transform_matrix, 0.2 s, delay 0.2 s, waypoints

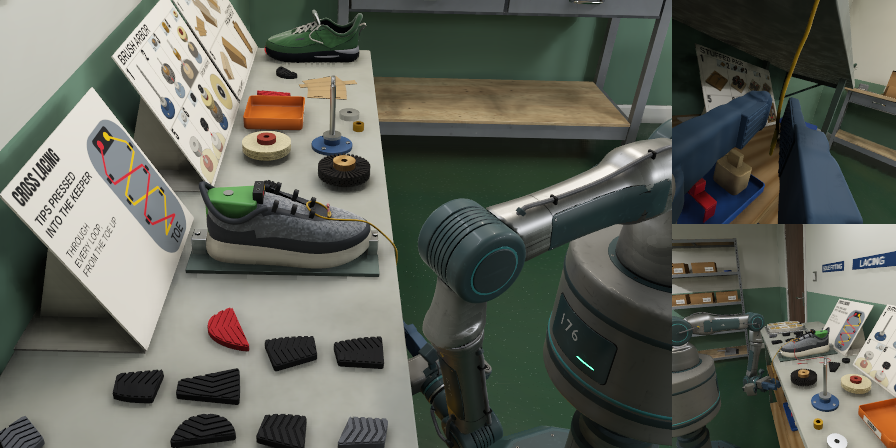R 426 -196 698, 20 -95 24, -98 -21 0, 14. Base. Camera 849 650 1502, -29 -79 -54, -94 34 2
matrix: -0.051 -0.978 0.203 0.426 0.234 -0.209 -0.950 -0.196 0.971 -0.001 0.239 0.698; gripper: 0.014
base: 0.000 0.000 0.000

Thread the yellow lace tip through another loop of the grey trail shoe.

matrix: -0.054 -0.978 0.202 0.426 0.233 -0.209 -0.950 -0.196 0.971 -0.004 0.239 0.698; gripper: 0.003
